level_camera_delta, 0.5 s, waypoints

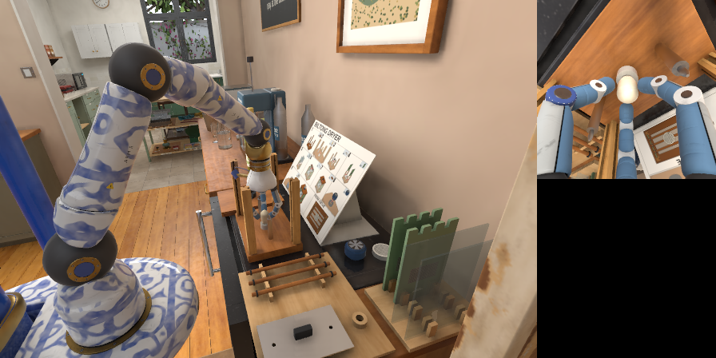R -42 456 708, 0 100 0, 85 -1 53, 30, tips 0 -24 147, 20 12 147, -20 11 146. Base. Camera 539, -3 44 90, 100 6 0

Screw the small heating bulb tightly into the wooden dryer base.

R499500500500383500499t500501499i500499500m500500500 B500500500
